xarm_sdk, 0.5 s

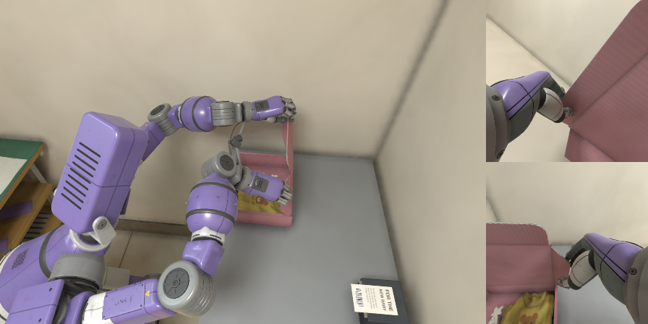R 612 133 235, 33 40 -85, 87 -49 11, 32, tips 15 23 125, 21 70 126, 4 70 125, -13 71 122. L 675 363 309, 70 31 -64, -70 10 -71, 0, tips 14 -38 124, 21 -50 124, 4 -54 125, -13 -58 122. Base. Camera 480 -444 1002, 4 67 -74, 100 -5 1
right.set_servo_cartesian([611.8, 133.5, 235.5, 172.5, -30.6, 64.5])
right.set_gripper_position(282)
right.move_thumb(15.2, 23.4, 124.7)
right.move_index(20.8, 70.3, 125.7)
right.move_middle(4.1, 70.2, 125.3)
right.move_ring(-12.7, 71.3, 121.5)
left.set_servo_cartesian([675.1, 362.7, 308.7, -132.1, 16.8, -80.6])
left.set_gripper_position(0)
left.move_thumb(14.3, -38.0, 123.6)
left.move_index(20.7, -49.7, 124.4)
left.move_middle(4.0, -53.7, 124.8)
left.move_ring(-12.6, -58.4, 121.9)
base.move(0.0, 0.0, 0.0)

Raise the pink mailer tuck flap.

right.set_servo_cartesian([611.7, 133.4, 235.7, 172.5, -30.6, 64.5])
right.set_gripper_position(281)
right.move_thumb(15.3, 23.3, 124.8)
right.move_index(20.9, 70.2, 125.8)
right.move_middle(4.1, 69.3, 125.2)
right.move_ring(-12.7, 71.4, 121.6)
left.set_servo_cartesian([667.7, 363.0, 305.6, -118.9, 12.3, -77.6])
left.move_thumb(20.3, -68.1, 109.5)
left.move_index(19.3, -33.3, 116.2)
left.move_middle(4.8, -44.7, 119.7)
left.move_ring(-11.8, -51.2, 118.9)
